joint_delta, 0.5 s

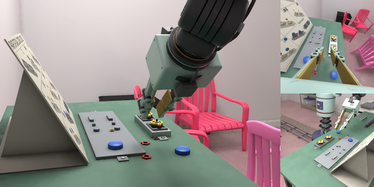R joints -62 54 101 85 -42 146, 652 702 94, 76 1 -66, 2 -100 1, 33. Torso joints 147. Camera -75 957 293, 94 -28 -21, -29 -96 2

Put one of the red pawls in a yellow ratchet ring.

R480486567318581581500
